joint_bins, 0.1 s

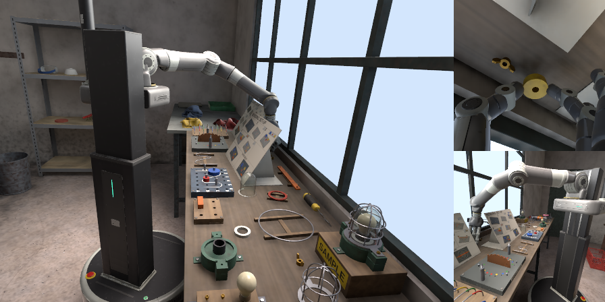R joints 23 85 -52 62 -93 -63 57, 553 -530 55, 10 -8 -99, 48 87 -3, 34, tips 0 -21 175, 30 99 174, 0 37 178, -30 99 175. Torso joints 918. Base. Camera -964 -794 531, 89 32 -32, 35 -93 6

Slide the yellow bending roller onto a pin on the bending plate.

129 127 128 130 127 126 123 33 128 128 128 128 126 129 128 128 128 128 126 129 128 128 128 128
